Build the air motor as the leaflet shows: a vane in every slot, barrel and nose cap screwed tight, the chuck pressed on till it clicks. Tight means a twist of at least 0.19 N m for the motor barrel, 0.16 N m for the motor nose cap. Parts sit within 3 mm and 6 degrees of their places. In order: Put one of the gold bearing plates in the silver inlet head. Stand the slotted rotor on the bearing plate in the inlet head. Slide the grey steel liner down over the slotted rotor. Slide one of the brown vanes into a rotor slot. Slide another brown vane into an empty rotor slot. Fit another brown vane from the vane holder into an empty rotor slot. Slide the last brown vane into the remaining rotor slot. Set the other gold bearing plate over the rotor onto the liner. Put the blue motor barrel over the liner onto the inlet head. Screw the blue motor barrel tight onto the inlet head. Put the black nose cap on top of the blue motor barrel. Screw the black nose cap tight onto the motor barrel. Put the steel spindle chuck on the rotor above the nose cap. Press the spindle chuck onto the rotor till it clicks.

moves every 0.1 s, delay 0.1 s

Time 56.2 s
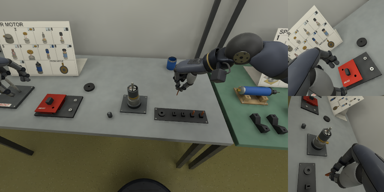C550 R530583336495600504427494568000t515537624i517549625m506544565r491541558l479541553e621547287 L392575327501600500500500400056t515489624i524418626m507418625r490459566l479461559e361546231 E500550

R456489513501539500500
R452489514501542500500i501494498m500501499r499501499l500500499
R450491515502543500500e420474548
R451495514502541499500e415475538
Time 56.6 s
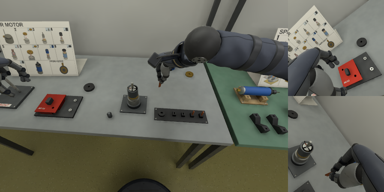C550 R511578342498600506476493597000t515537624i517550625m506545563r490542556l478542551e593540309 L392575327501600500500500400056t515489624i524418626m507418625r490459566l479461559e361547231 E500550

R457504511502535499500e424486526
R465518508501526500500
R477526506501515500500
R488524503500506500500
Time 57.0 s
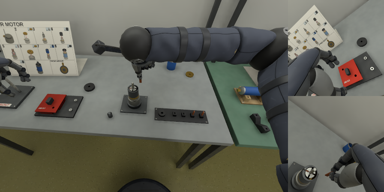C550 R494582347502600509521491597000t515537624i517550625m506545563r490542556l478542551e568539317 L392576327501600500500500400056t515489624i524418626m507418625r490459566l479461559e361547231 E500550

R495516500
R498507499500500500500
hold
hold
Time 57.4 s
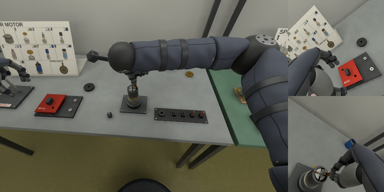C550 R491588347502600509524491597000t515537624i517550625m506545563r490542556l478542551e565542318 L392575327501600500500500400056t515489624i524418626m507418625r490459566l479461559e361547231 E500550

hold
R501502502t503514496r500501500
R500505503500499501500
R499506502
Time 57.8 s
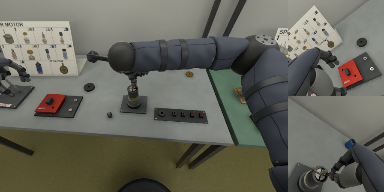C550 R491588348502600509524491597000t515538624i517551625m506545563r490542556l478542551e566542318 L392575327501600500500500400056t515489624i524418626m507418625r490459566l479461559e361547231 E500550

R500505501
R500504500
R500504500
hold
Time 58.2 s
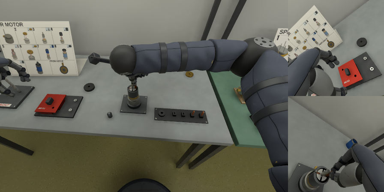C550 R491590348501600509523491597000t515538624i517551625m506545563r490543556l478542551e566543318 L392575327501600500500500400056t515489624i524418626m507418625r490459566l479461559e361547231 E500550

hold
hold
R500498500
R500494500
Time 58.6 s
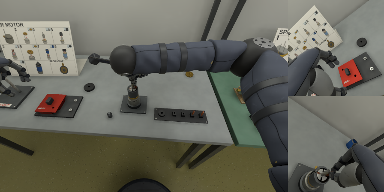C550 R491590348501600509523491597000t515538624i517551625m506545563r490543556l478542551e566543318 L392575327501600500500500400056t515489624i524418626m507418625r490459566l479461559e361547231 E500550

R500494500
hold
hold
hold
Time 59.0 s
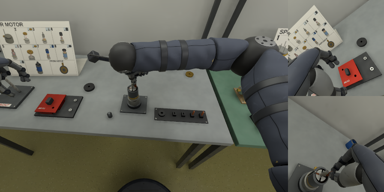C550 R491589348501600509523491597000t515538625i517551625m506545563r490543556l478542551e566542318 L392575327501600500500500400056t515489624i524418626m507418625r490459566l479461559e361547231 E500550

R500500500501500499500
R500501500501500498500
R500501500500500497500
R500501500500500497500
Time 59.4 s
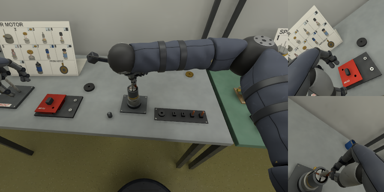C550 R491589348504599509523490597000t515538625i517551625m506545563r490543556l478542551e564542318 L392575327501600500500500400056t515489624i524418626m507418625r490459566l479461559e361547231 E500550

R499501499500500498500
R499501499500500498500
R500502499500500498500
R500503500
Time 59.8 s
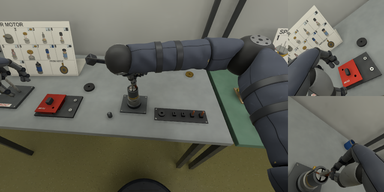C550 R491589348507599509523489597000t515538625i517551625m506545563r490543556l478542551e563542318 L392575327501600500500500400056t515489624i524418626m507418625r490459566l479461559e361547231 E500550

R500504500500500499500
R500504500
hold
R501503500500500500500
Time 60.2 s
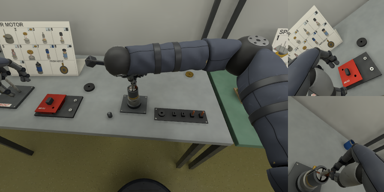C550 R491590348508599510523489597000t515538624i517551625m506545563r490543556l478542551e562542318 L392575327501600500500500400056t515489624i524418626m507418625r490459566l479461559e361547231 E500550

hold
hold
R500498500
R500494500
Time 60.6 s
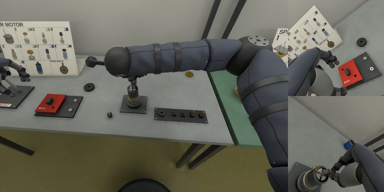C550 R491590348508599510523489597000t515538625i517551625m506545563r490543556l478542551e562542318 L392575327501600500500500400056t515489624i524418626m507418625r490459566l479461559e361547231 E500550

R500494500
hold
hold
hold
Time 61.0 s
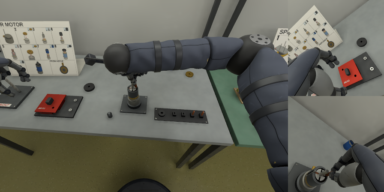C550 R491588348508599510523489597000t515538625i517551625m506545563r490543556l478542551e562541318 L392575327501600500500500400056t515489624i524418626m507418625r490459566l479461559e361547231 E500550

R500500500499500500500
R500501500498499501500
R500502500498499501500e502499500
R500502501498499501500e501499500
R500503501e500501500
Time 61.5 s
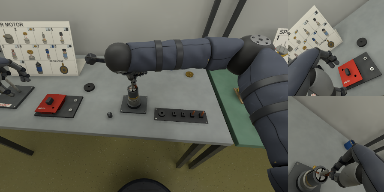C550 R491590348507599507522491597000t515538625i517551625m506545563r490543556l478542551e563542318 L392576327501600500500500400056t515489624i524418626m507418625r490459566l479461559e361546231 E500550

R501504500499500500500e500503500
R500504500499500500500e501501500
R500504500
hold
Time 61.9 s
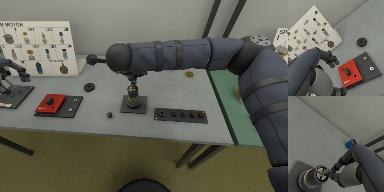C550 R491591348507600506522493597000t515538625i517551625m506545563r490543556l478542551e563542318 L392576327501600500500500400056t515489624i524418626m507418625r490459566l479461559e361546231 E500550

hold
hold
R500502500
R501505500
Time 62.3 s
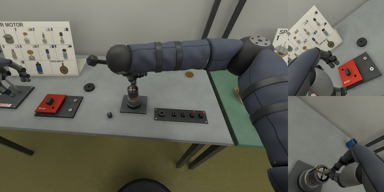C550 R491592348507600506521493597000t515538625i517551625m506545563r490543556l478542551e563542318 L392576327501600500500500400056t515489624i524418626m507418625r490459566l479461559e361547231 E500550

R501510500
R500513500
R499511500
R500506500
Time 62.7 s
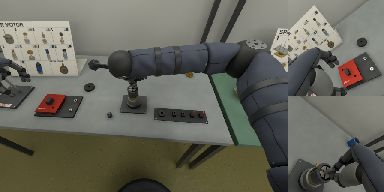C550 R491596348507600506521493597000t515538625i517551625m506545563r490543556l478542551e563545318 L392576327501600500500500400056t515489624i524418626m507418625r490459566l479461559e361547231 E500550

R500503500
hold
hold
Rt502511496i501494498
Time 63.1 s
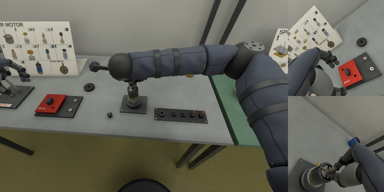C550 R491597348507600506521493597000t515538625i517551625m506545563r490543556l478542551e563546318 L392576327501600500500500400056t515489624i524418626m507418625r490459566l479461559e361547231 E500550

R500499500t500504499i500498500
Rt500499500i500501500
R500497500t500498500i500502501
R501491500t500496500i499503501
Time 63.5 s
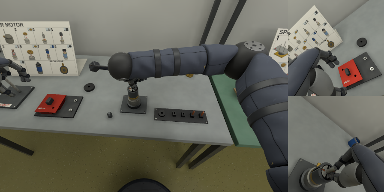C550 R491596348507600506521493597000t515536625i516553626m506545563r490543556l478542551e563545318 L392576327501600500500500400056t515489624i524418626m507418625r490459566l479461559e361547231 E500550

R502483499500498500500t500496500i499504501
R512472497499492500500t500493500i499509500m500499505r500499502l500498504
R525465494499484501500t500497500i499509500m500500506r500498506l500499503
R543472489498472502500t500499500r500499504l501498506e572488481
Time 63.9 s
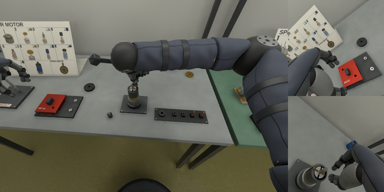C550 R496586347506600506510494599007t515531625i516560627m506544567r490541559l478540554e573540316 L392576327501600500500500400056t515489624i524418626m507418625r490459566l479461559e362546231 E500550

R559485484497462502500i500502499m500500502r500499503
R567495482497457503500m500500502r500500502l500500503
R566500482498456503500m500500502l500500502e593515436
R559501484499460503500m500500502r500500502e573510434
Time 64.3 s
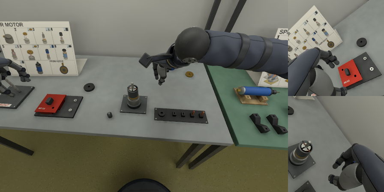C550 R521582339500600504452497588007t515531625i516562626m506545570r490541562l478540558e611543296 L392575327501600500500500400056t515489624i524418626m507418625r490459566l479461559e361546231 E500550

R551499486500465503500m500500502r500500502
R547502487500467503500m500500502r500500502l501500501
R547509488501468503500r500500502
R547516489501469503500m500500501
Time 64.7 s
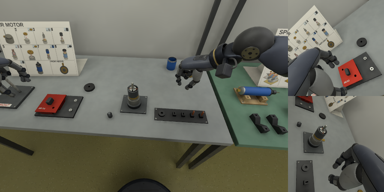C550 R543583333494600504416493554007t515531625i516562626m506545572r490541565l479539559e630549273 L392576327501600500500500400056t515489624i524418626m507418625r490459566l479461559e361547231 E500550

R539529491500474503500m500499501
R528541493500480502500
R518548496500487501500m500499501
R512548498500492500500
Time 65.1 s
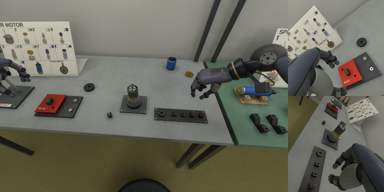C550 R555599330490599503404490526007t515531625i516562626m507544574r490541565l479539559e633555264 L392576327501600500500500400056t515489624i524418626m507418625r490459566l479461559e361547231 E500550

R507546498500495500500
R504542499
R502533499e499504502
R501523500e499502502
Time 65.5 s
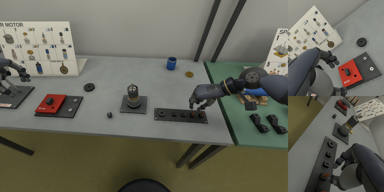C550 R557616329490599502403489521006t515531625i516562626m507543574r490541565l479539559e633558264 L392575327501600500500500400056t515489624i524418626m507418625r490459566l479461559e361547231 E500550

R500511500
hold
R500500500
R500500500
Rt500504500i500496500
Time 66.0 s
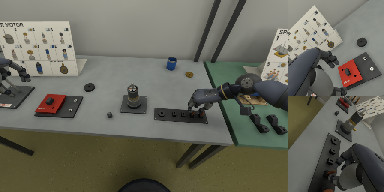C550 R558620330490599502403489521006t515531625i516562626m507543574r490541565l479539559e633559265 L392576327501600500500500400056t515489624i524418626m507418625r490459566l479461559e361546231 E500550

Rt500506500i500495500
Rt500506500i500495500
Rt500506500i501494500
Rt500505500i501494500
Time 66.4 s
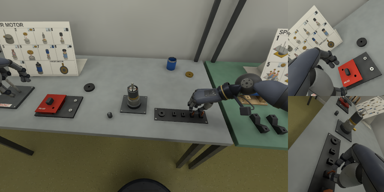C550 R557620330490599502403490521000t515538625i516557626m507543574r490541565l479539559e633559264 L392576327501600500500500400056t515489624i524418626m507418625r490459566l479461559e361546231 E500550

Rt500505500i501494500
Rt501505498i501495498
Rt501509496i501491496m500500498r500500498l500500498
Rt502513494i502489495m500500497r500500497
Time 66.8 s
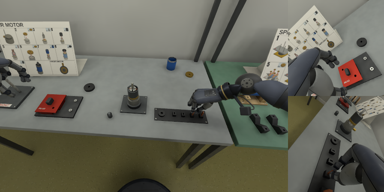C550 R557619330490599502403490521000t515538625i517552626m507543574r490541565l479539559e633559265 L392576327501600500500500400056t515489624i524418626m507418625r490459566l479461559e361546231 E500550

Rt501515495i501492496m500500497l501500497
R500499500t501514496i501493497m500500497r500500497
R500494500i501494497m500500497r500500497l501501498
R500486500t502514495i501494497m500500497l500500498
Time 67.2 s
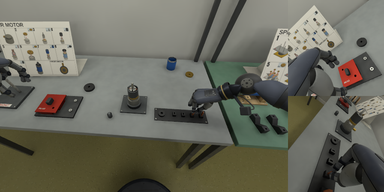C550 R557619330490599502403489521000t515538625i517551625m507544569r490541561l479540556e633559264 L392576327501600500500500400056t515489624i524418626m507418625r490459566l479461559e361547231 E500550

R499472500i501494497m500500497r500500497l500500498
R496459500
R488450501500499500500i501494497m500500497r500501497l500501498
R479447503
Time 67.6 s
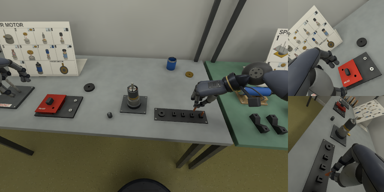C550 R555603330490599502403489521000t515538625i517551625m507544566r490541558l479540554e633556265 L392576327501600500500500400056t515489624i524418626m507418625r490459566l479461559e361547231 E500550

R466453506e489487528
R454464507i501494497m500501498r500501499l500501498
R445475508
R441483509
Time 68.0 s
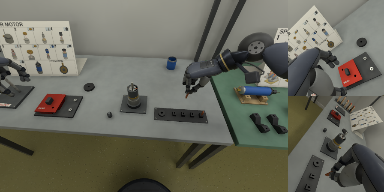C550 R537586333490599502403490521000t515538625i517551625m507544564r490542557l478541551e626551280 L392575327501600500500500400056t515489624i524418626m507418625r490459566l479461559e361547231 E500550

R440486509500501500500i501494497m500501499r499501499
R440486509e463487542
R440487509501500500500e458486540
R440488508e456487536
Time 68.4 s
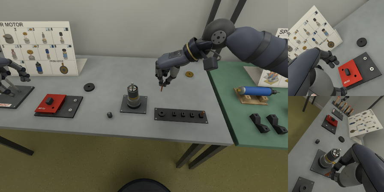C550 R511580337491600502403490521000t515538625i517551625m507545563r490543556l478541551e610546299 L392576327501600500500500400056t515489624i524418626m507418625r490459566l479461559e361547231 E500550

R443492509e453488532
R449498511
R463511512
R479524512
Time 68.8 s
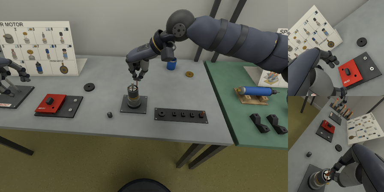C550 R490579341491600502403491521000t515538625i517551625m507545563r490543556l478541551e592543310 L392575327501600500500500400056t515489624i524418626m507418625r490459566l479461559e361547231 E500550

R493525509500500500500
R499519506
R501510503t503514495i501494497
hold
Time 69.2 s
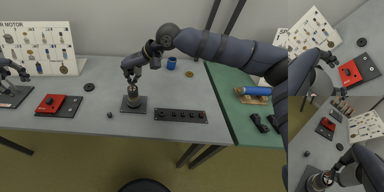C550 R487588344491600502403491521000t515538625i517551625m507545563r490543556l478541551e589548311 L392575327501600500500500400056t515489624i524418626m507418625r490459566l479461559e361547231 E500550

hold
hold
R500501501
R500501501499500499500
R500502501498500499500
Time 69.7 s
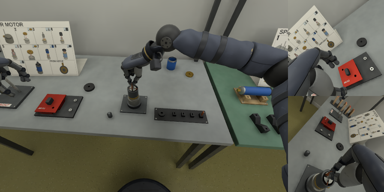C550 R487588344491600502403491521000t515538625i517551625m507545563r490543556l478541551e589548312 L392575327501600500500500400056t515489624i524418626m507418625r490459566l479461559e361547231 E500550

R499502501498500499500
R499503501498499499500
R500503501498499498500
R500503501
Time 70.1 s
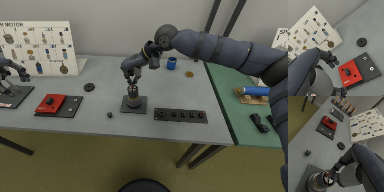C550 R487589345493600499402493520000t515538625i517551625m507545563r490543556l478541551e587549312 L392575327501600500500500400056t515489624i524418626m507418625r490459566l479461559e361547231 E500550

R500503500
R500504500
R501504500
hold
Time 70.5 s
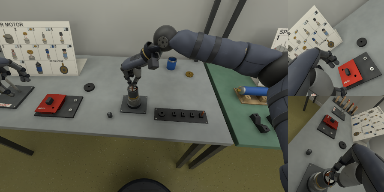C550 R487591345494600498402494520000t515538625i517551625m507545563r490543556l478541551e587549312 L392575327501600500500500400056t515489624i524418626m507418625r490459566l479461559e361547231 E500550

hold
R500500500499500500500t503515495i501495497
hold
hold
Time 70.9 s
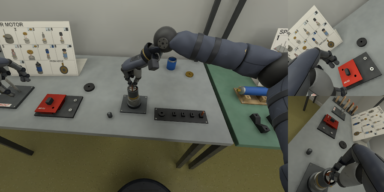C550 R487591345494600497402495520000t515538625i517551625m507545563r490543556l478541551e587550313 L392575327501600500500500400056t515489624i524418626m507418625r490459566l479461559e361547231 E500550

R500502500
R500505500
R500510500
R500512500
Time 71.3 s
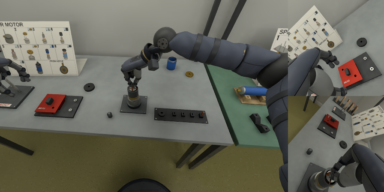C550 R487593345494600497402495520000t515538625i517551625m507545563r490543556l478541551e587551313 L392575327501600500500500400056t515489624i524418626m507418625r490459566l479461559e361547231 E500550

R500510500e500502500
R500507500e500499500
hold
R500501500
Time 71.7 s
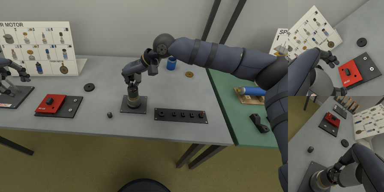C550 R487597345494600497402495520000t515538625i517551625m507545563r490543556l478541551e587552313 L392576327501600500500500400056t515489624i524418626m507418625r490459566l479461559e361546231 E500550

hold
hold
Rt501508498i500497499
R500499500t500499500i500501500
R500498500t500499500i500502501
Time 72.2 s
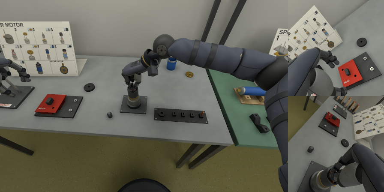C550 R487597345494600497402495520000t515537625i517551625m507545563r490543556l478541551e587552313 L392576327501600500500500400056t515489624i524418626m507418625r490459566l479461559e361546231 E500550

R501497500t500498500i499503501
R501492500t500497499i499505501
R501485499500501500500t500493499i498511500m500499503r500499502l500499501
R507473498500508499500i498513500m500499506r501497503l501497503
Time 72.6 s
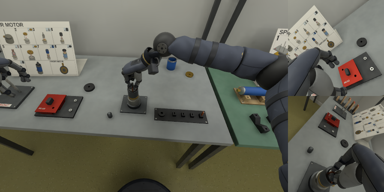C550 R487594345494600497402495521002t515533624i516555626m507545563r490542556l478541551e587550312 L392576327501600500500500400056t515489624i524418626m507418625r490459566l479461559e361546231 E500550

R515466497499517498500t500497500i499508499r500498506l501498505
R526472495499528498500t500502500i500503499m500498505r500499504
R534484492499537497500m500499504r500500503
R537493492498541497500i500499500m500499504r500500502l500501503e523472482
